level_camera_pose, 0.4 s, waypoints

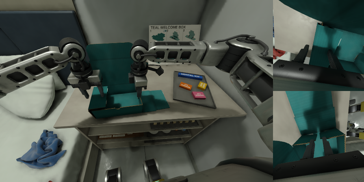R 10 338 320, -1 100 1, 15 1 -99, 25. L -199 323 290, 0 100 0, 99 0 15, 59. Base. Head -11 46. Camera 416, 0 72 70, 100 0 0
R503584330499600501515501401025 L450581322500600500599500515059 B500500500 E500500

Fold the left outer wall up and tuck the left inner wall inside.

R503588330500600500515500401028 L453586323497600499599503515043
